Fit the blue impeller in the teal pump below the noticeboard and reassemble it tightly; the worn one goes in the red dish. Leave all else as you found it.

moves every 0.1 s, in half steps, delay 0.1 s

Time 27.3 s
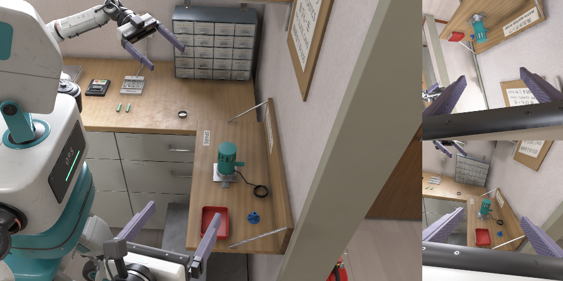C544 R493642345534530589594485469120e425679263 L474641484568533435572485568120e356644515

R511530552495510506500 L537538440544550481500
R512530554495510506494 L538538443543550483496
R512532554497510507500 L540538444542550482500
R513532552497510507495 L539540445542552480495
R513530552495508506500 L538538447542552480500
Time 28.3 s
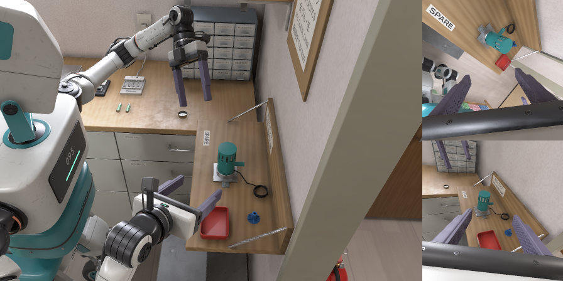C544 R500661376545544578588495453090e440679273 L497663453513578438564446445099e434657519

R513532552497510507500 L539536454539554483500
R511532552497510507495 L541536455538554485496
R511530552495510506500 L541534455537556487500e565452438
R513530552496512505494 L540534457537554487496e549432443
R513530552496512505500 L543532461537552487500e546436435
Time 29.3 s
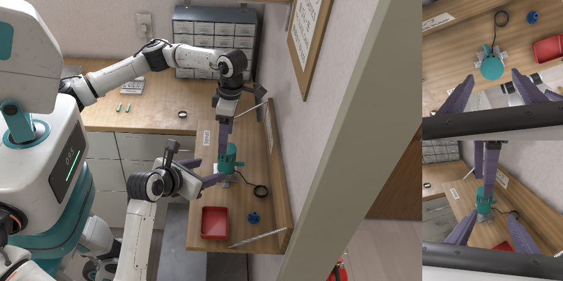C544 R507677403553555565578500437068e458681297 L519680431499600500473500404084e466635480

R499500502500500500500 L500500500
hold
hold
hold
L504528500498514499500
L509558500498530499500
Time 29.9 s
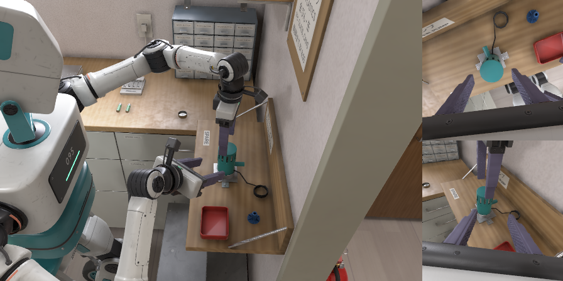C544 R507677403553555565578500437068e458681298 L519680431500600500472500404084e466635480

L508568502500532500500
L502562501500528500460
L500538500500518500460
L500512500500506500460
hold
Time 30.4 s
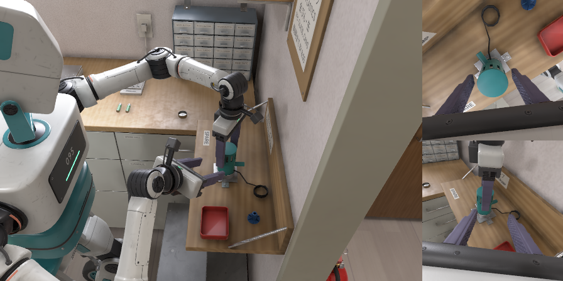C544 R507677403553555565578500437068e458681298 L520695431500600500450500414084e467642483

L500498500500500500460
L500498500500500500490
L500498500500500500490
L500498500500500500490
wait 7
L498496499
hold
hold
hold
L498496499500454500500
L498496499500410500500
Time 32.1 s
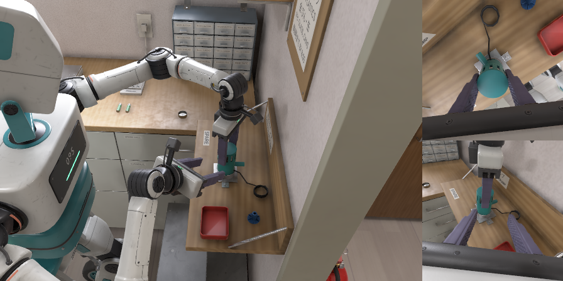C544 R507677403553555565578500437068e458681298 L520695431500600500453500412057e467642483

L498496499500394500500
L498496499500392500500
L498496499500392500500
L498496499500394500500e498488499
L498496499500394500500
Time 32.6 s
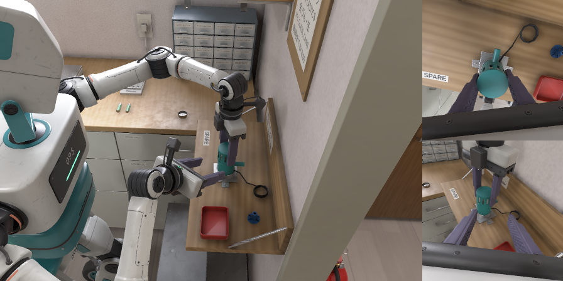C544 R507677403553555565578500437068e458681298 L520695432500600500550500413057e467641483

L499496497500392500500
L499496497500392500500
L499496497500394500500
L499496497498394499500
L499496497498394499500
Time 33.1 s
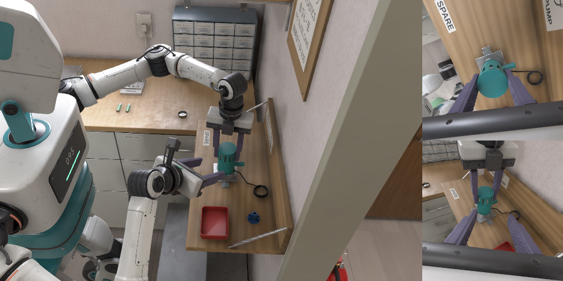C544 R507677403553555565578500437068e458681298 L520695432500600500600500497057e466640483

L499496497500394500500e496486500
L501496498498392499500
L501496498498392499500
L501496498500394500500
L501496498498394499500
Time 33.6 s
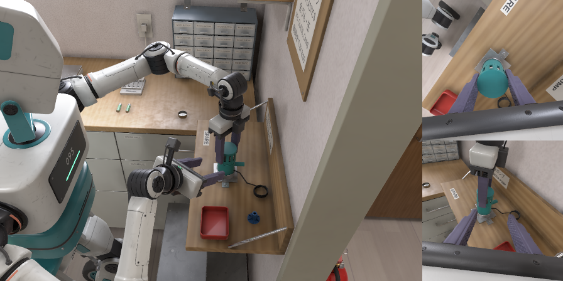C544 R507677403553555565578500437068e458681298 L520695432500600500555500584057e466637483

L501496498498392499500
L501496498498392499500
L501496498498394499500
L501496498498394499500e496484500
L501496498498394499500
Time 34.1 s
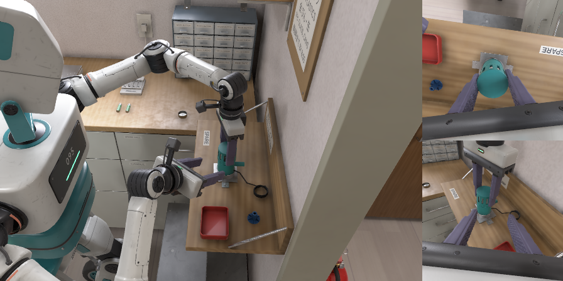C544 R507677403553555565578500437068e458681298 L520695431500600500467500594057e466636483

L501496498498394499500
L500496500498392499500
L500496500498392499500
L500496500498394499500
L500496500498394499500
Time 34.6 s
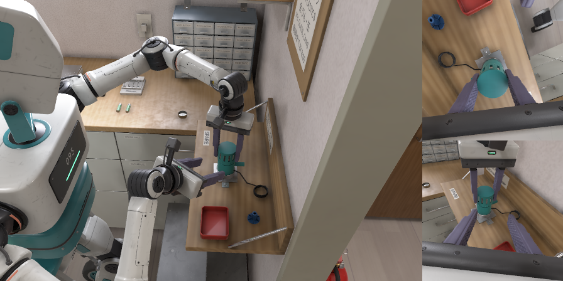C544 R507677403553555565578500437068e458681298 L520695431500600500402500521057e465633482

L500496500500400500512
L500496500500438500500
hold
hold
L500496500500500500500
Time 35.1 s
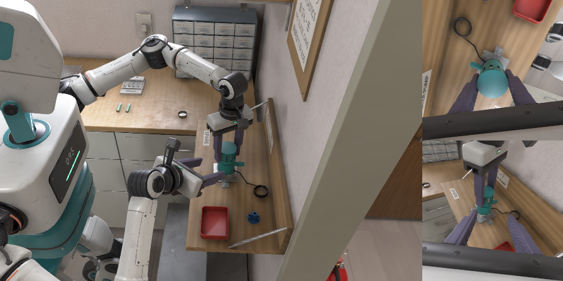C544 R507677403553555565578500437068e458681298 L520695431500600500411500455057e465632482

hold
hold
hold
L497500501500500500500
hold
hold
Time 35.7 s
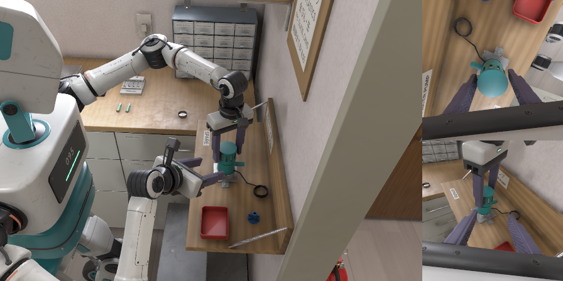C544 R507677403553555565578500437068e458681298 L520694431500600500411500455069e464631482

hold
hold
hold
L500502500
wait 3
L500500500500544500500
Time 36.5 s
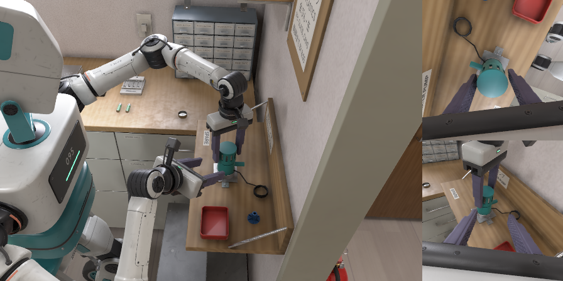C544 R507677403553555565578500437068e458681298 L520694431500600500411500455069e464632482

L500500500500590500500
L500502500500606500500e499502502
L500500500500606500500
L500498500501606498500
L500500500501606498500
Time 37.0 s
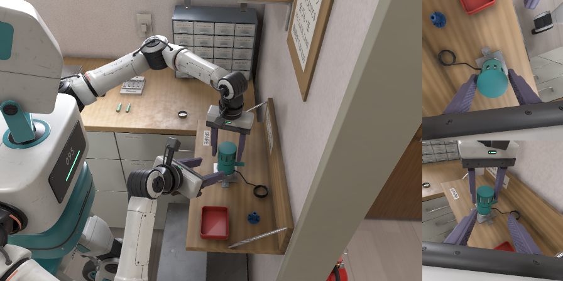C544 R507677403553555565578500437068e458681298 L520694431500600500407500537069e465633482

L500500500500606500500
L500500500500606500500
L500500500500606500500
L500500500500606500500
L500500500500606500500
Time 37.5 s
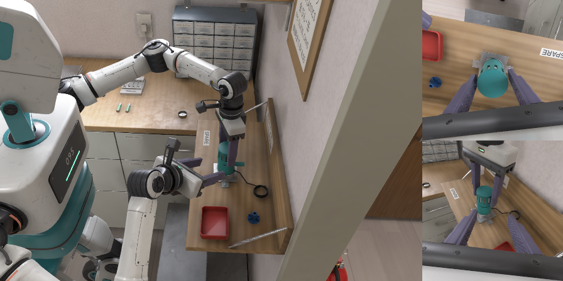C544 R507677403553555565578500437068e458681298 L520694431500600500482500598069e465636483

L500502500500606500500
L500500500500606500500
L500500500500606500500e500500500
L500500500500606500500
L500500500501606498500
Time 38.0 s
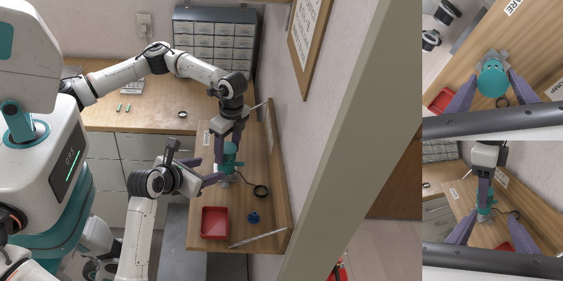C544 R507677403553555565578500437068e458681298 L520695431500600500574500567069e466638483

L500500500500606500500
L500500500500598500460
L500500500500562500460
L500500500500524500460
L500500500500504500500
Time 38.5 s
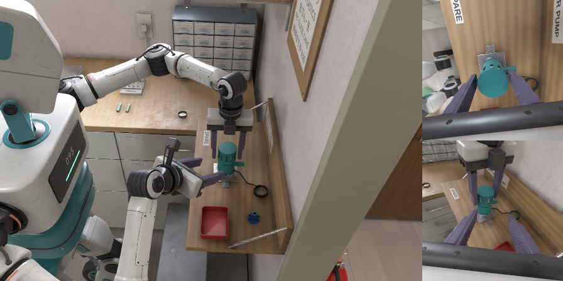C544 R507677403553555565578500437068e458681298 L520694431500600500600500495069e466639483

L500500500500490500500
L500500500500452500490
L500500500500414500490
L500500500500396500490
L500500500500394500500e495488502
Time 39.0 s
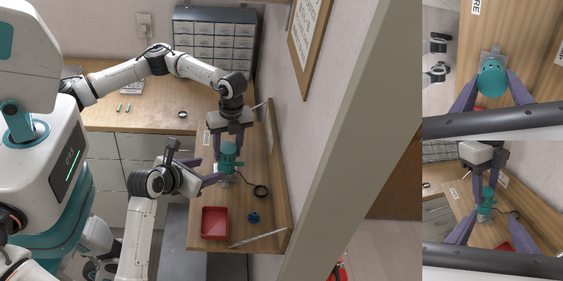C544 R507677403553555565578500437068e458681297 L520694431500600500592500538057e466639483

L498500499500394500500
L498500499499394502500
L498500499497394501500
L498500499498394499500
L498500499498394499500
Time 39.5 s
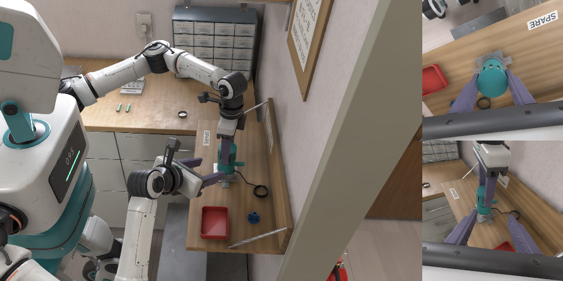C544 R507677403553555565578500437068e458681298 L520694431500600500516500599057e466637483

L498500499498394499500
L498500499498394499500
L498500499498394499500e495486502
L498500499498394499500
L499500497498394499500
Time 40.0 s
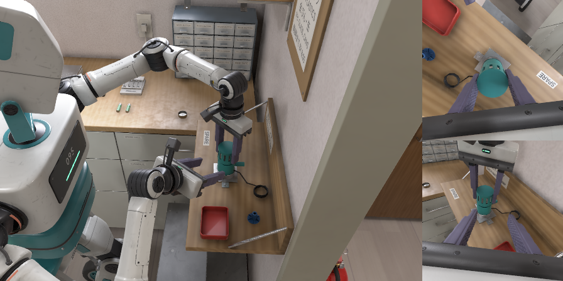C544 R507677403553555565578500437068e458681298 L520694432500600500425500566057e465634482

L499500497498394499500
L499500497498394499500
L500500500498394499500
L500500500498402499512
L501500498498438499500
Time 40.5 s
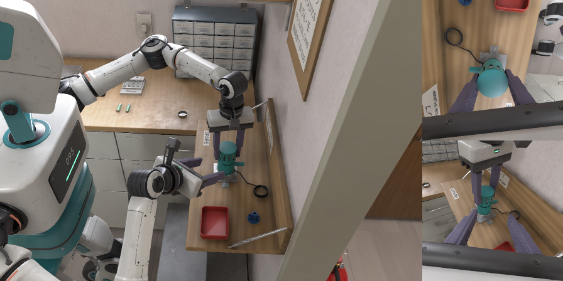C544 R507677403553555565578500437068e458681298 L520694432500600500404500472057e465632482

hold
hold
hold
hold
L499500502
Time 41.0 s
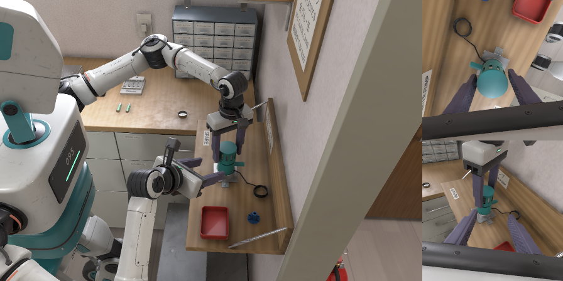C544 R507677403553555565578500437068e458681298 L520694431500600500411500455069e464632482

hold
hold
hold
L500500500500544500500
L500500500500590500500
L500500500501604498500
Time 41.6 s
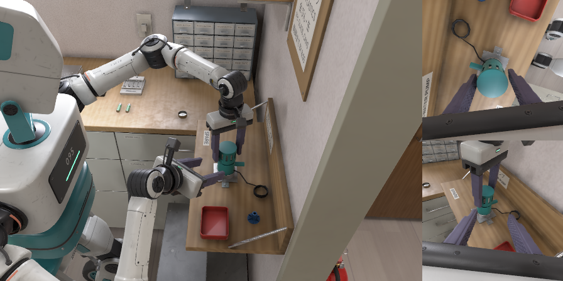C544 R507677403553555565578500437068e458681298 L520694431500600499405500468069e464632483

L500500500501606498500e502504501
L500500500500606500500
L500500500500606500500
L500500500501606498500
L500500500501606498500
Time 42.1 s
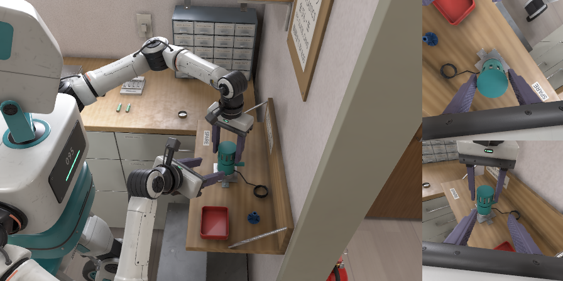C544 R507677403553555565578500437068e458681298 L520694431500600499429500570069e465635483

L500500500500606500500
L500500500500606500500
L500502500500606500500
L500500500501606498500e500500500
L500500500501606498500
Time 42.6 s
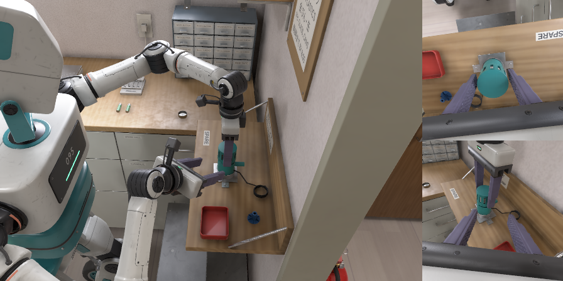C544 R507677403553555565578500437068e458681298 L520694431500600499522501597069e466637483

L500500500500606500500
L500500500500606500500
L500500500500606500500
L500500500500606500500
L500500500500600500460
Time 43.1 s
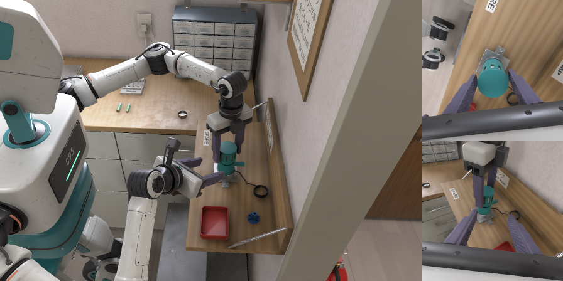C544 R507677403553555565578500437068e458681298 L520694431500600500591500542069e466639483

L500500500500562500460
L500500500500522500460
L500500500500504500460
L500500500500490500490
L500500500500452500490
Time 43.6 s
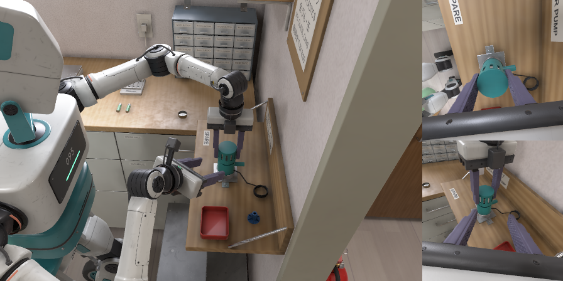C544 R507677403553555565578500437068e458681298 L520694431500600499600500494057e466640483

L500500500500414500490e498488499
L500498500500398500500
L498498499500394500500
L498498499500394500500
L498498499499394502500
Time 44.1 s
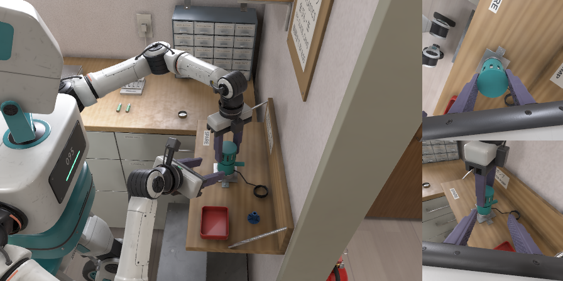C544 R507677403553555565578500437068e458681298 L520694431501600500577500564057e466638483

L498496499499394502500
L498496499499394502500
L498496499499394502500
L498496499499394502500e496486498
L498494499497394501500
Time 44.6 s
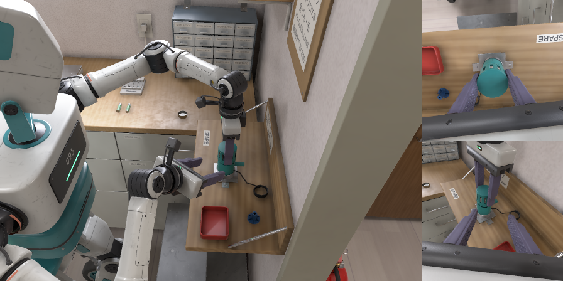C544 R507677403553555565578500437068e458681298 L520694431501600500486500599057e466636483

L498494499497394501500
L499494497497394501500
L499494497497394501500
L499494497498394499500
L498492499498394499500
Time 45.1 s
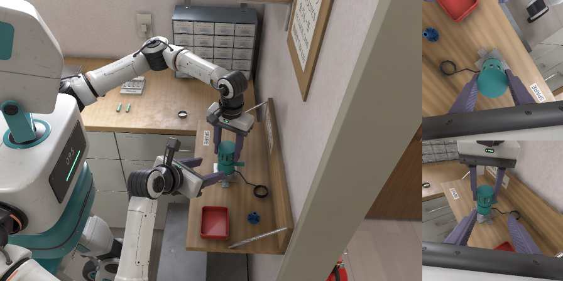C544 R507677403553555565578500437068e458681298 L520694432500600501409500541057e465633482

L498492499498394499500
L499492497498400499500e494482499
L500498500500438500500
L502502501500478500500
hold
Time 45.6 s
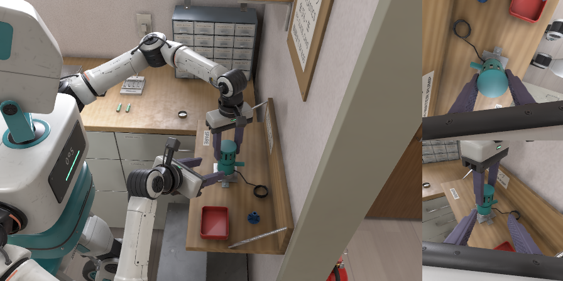C544 R506677403553555565578500437068e458681298 L520692431501600500410500456057e464630482

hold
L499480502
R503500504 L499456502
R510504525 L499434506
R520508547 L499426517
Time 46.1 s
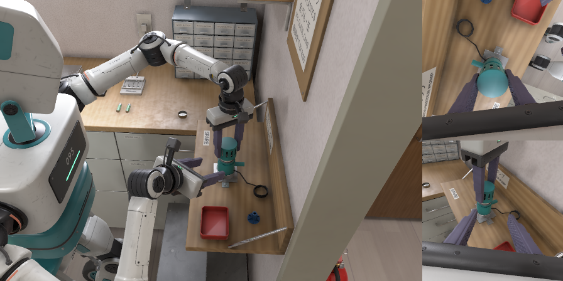C544 R507677403553555565578500437068e458681298 L520688431501600500411500455057e464628482

R525510558 L499448548
R525510558 L498476574500502500500
R525510560 L498494590
R525510558 L497500591502502501500
R526510557 L498502590502502501500
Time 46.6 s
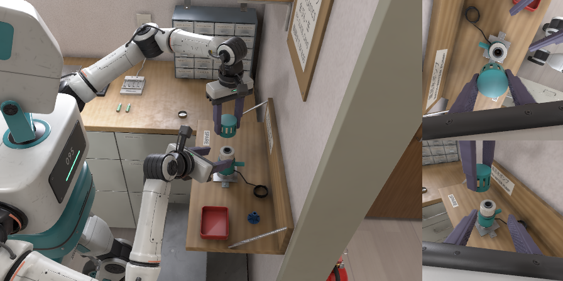C544 R513680418552555565578500437068e464681311 L519677446501600499410500456057e458625488

R522510552 L498500583500502500500
R513504533 L498500552
R504500511
hold
L501500498502500501500
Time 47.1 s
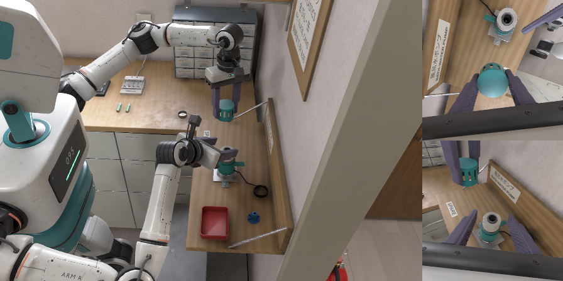C544 R518682429553555565578500437068e466680321 L519677463500600499410500457057e454628497

hold
L500500500
R502504501
R509524509500502500500
R516544518
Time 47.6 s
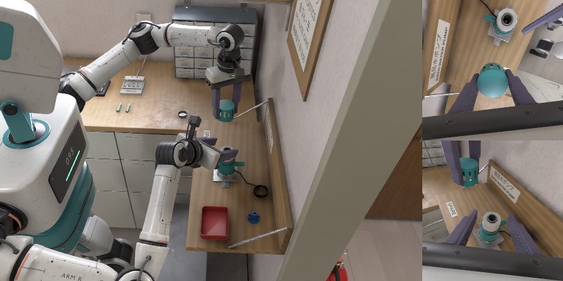C544 R518682429553555565578500437068e466680321 L519677463500600500410500457057e454628496

R515544520
R512534512500500500473
R505520504
R501506503
hold
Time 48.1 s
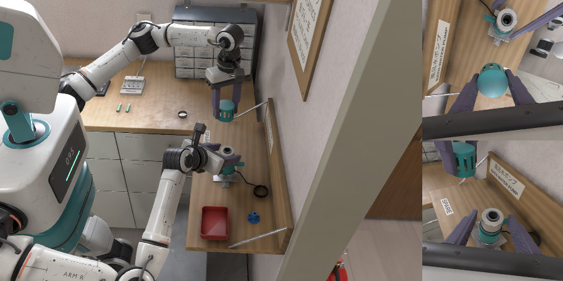C544 R521691433553555565577500437060e464684324 L519677463500600500410500457057e454628496

hold
hold
R500500500502500501495
hold
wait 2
R498478499
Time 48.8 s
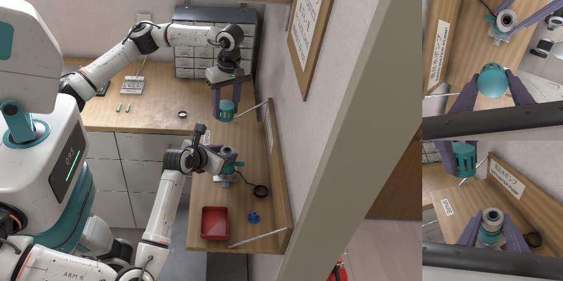C544 R521692433553555565577501437044e464685324 L519677463500600500410500457057e454628496

R499456497
R494448490498498499500
R485454480498494499500
R471480453500484500500
R456512429500476500500
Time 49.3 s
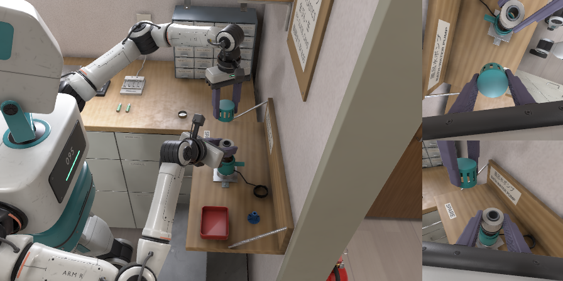C544 R519682431552555566578500438044e466679322 L519677463500600500410500457057e454628496

R451534421502472501500
R452548429500472500500
R466566446500480500500
R480586466
R490590484
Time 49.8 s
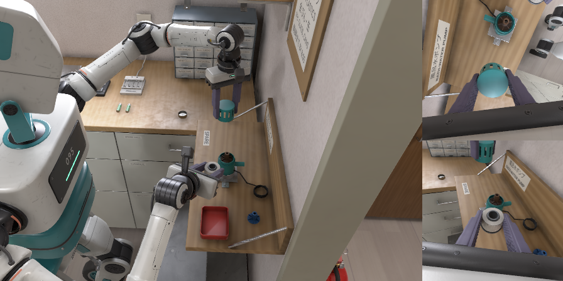C544 R508691412537554576590500457044e456688299 L519677463500600500410500457057e454628496

R495582496
R500558500
R500532500
R501512498
R500504500
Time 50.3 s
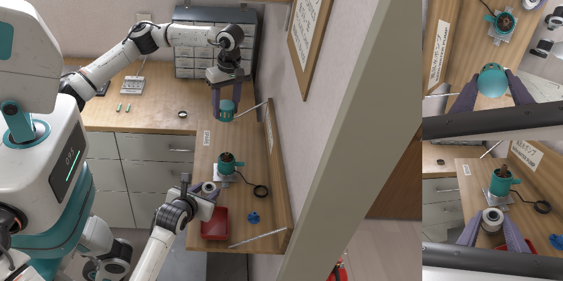C544 R507710410536554576590500457044e449696296 L519677463500600500410500457057e454628496

hold
hold
R500502500500500500524
hold
hold
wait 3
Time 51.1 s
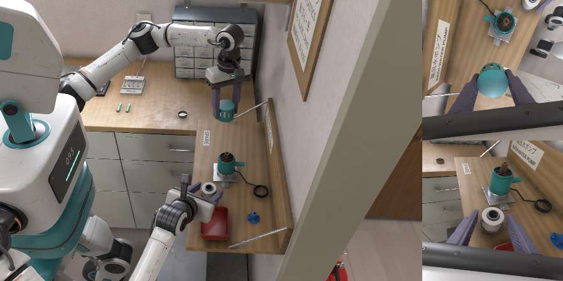C544 R507710410536554576590500457068e449697296 L519677463500600500410500457057e454628496

R499482497
R497450492
R503432504500506500489
R518434533500514500500
R532440555500518500478
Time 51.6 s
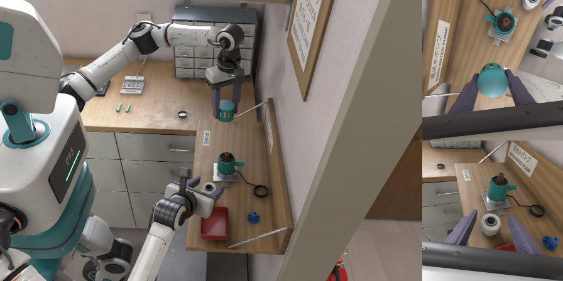C544 R507699411538554575589500454068e454692300 L519677463500600500410500457057e454628496

R535444561500520500500
R535446561500522500468
R535446561500522500500
R527458546500518500500
R512480521
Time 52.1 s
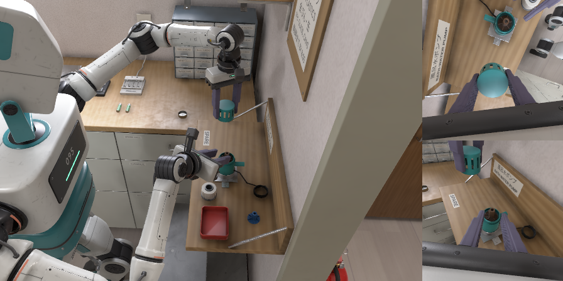C544 R516685426551555567580500439036e463684318 L519677463500600500410500457057e454628496

hold
hold
hold
R510524511
R518546522
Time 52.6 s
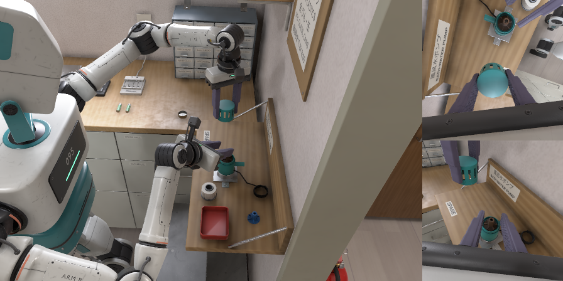C544 R518683429553554565577500436036e465683322 L519677463500600500410500457057e454628496

R515546520
R509534513500500500464
R505518504
hold
R500500500
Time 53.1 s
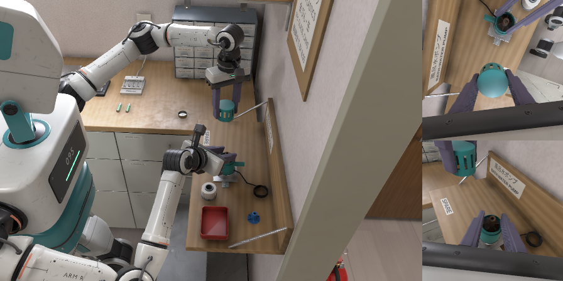C544 R521692433553555565577500436035e463687324 L519677463500600500410500457057e454628496

hold
hold
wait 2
R500486500
R500472500
R500458500
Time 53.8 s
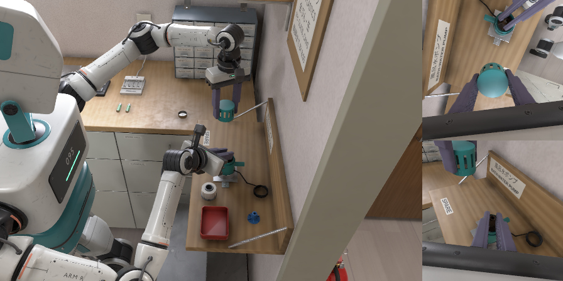C544 R521692433553555565577500436014e464686324 L519677463500600500410500457057e454628496

R498446499
R497438492
R495446478501502498500
R492484447500508500500
R485522420499512502500
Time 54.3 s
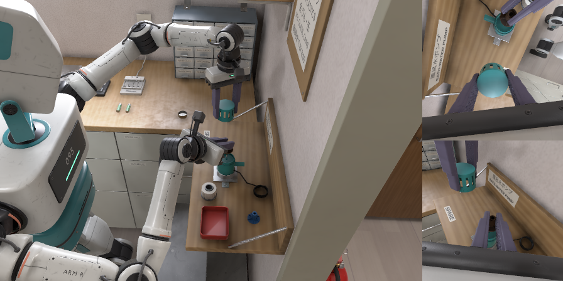C544 R520678429555554564576500435014e466680322 L519677463500600500410500457057e454628496

R482540407499514502500
R482540407500514500500
R481542409499514502500
R482542407499514502500
R482542407497512501500
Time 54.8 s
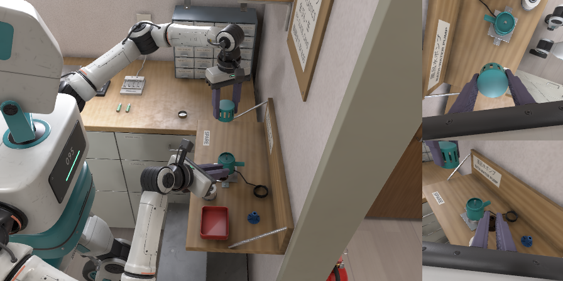C544 R516687407562554558568500427014e458688305 L519677463500600500410500457057e454628496

R483542410497512501500
R486548422500512500500
R488552441500510500500
R493534468
R498512490
